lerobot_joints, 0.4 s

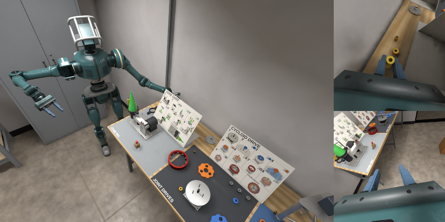R joints 100 102 -95 122 -73 43 -20, 435 -353 299, 67 46 -58, 56 -83 0, 53. L joints 22 33 10 67 -156 48 3, 586 580 51, 70 30 -65, 39 -92 -1, 19. Torso joints 484. Base. Camera 1490 -184 1088, -61 41 -67, 52 85 5
{"right_j1.pos": 100.2, "right_j2.pos": 101.6, "right_j3.pos": -94.7, "right_j4.pos": 122.4, "right_j5.pos": -72.7, "right_j6.pos": 42.8, "right_j7.pos": -20.0, "right_grip.pos": 48, "left_j1.pos": 21.7, "left_j2.pos": 33.4, "left_j3.pos": 10.5, "left_j4.pos": 67.4, "left_j5.pos": -156.4, "left_j6.pos": 47.7, "left_j7.pos": 2.6, "left_grip.pos": 17, "t1.pos": 483.9, "forward.pos": 0.0, "left.pos": 0.0, "turn_left.pos": 0.0}

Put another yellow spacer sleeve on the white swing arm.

{"right_j1.pos": 100.2, "right_j2.pos": 101.6, "right_j3.pos": -94.7, "right_j4.pos": 122.4, "right_j5.pos": -72.7, "right_j6.pos": 42.8, "right_j7.pos": -20.0, "right_grip.pos": 48, "left_j1.pos": 8.5, "left_j2.pos": 33.3, "left_j3.pos": 16.9, "left_j4.pos": 89.3, "left_j5.pos": -154.6, "left_j6.pos": 57.2, "left_j7.pos": 5.8, "left_grip.pos": 8, "t1.pos": 483.9, "forward.pos": -0.1, "left.pos": 0.0, "turn_left.pos": 0.0}
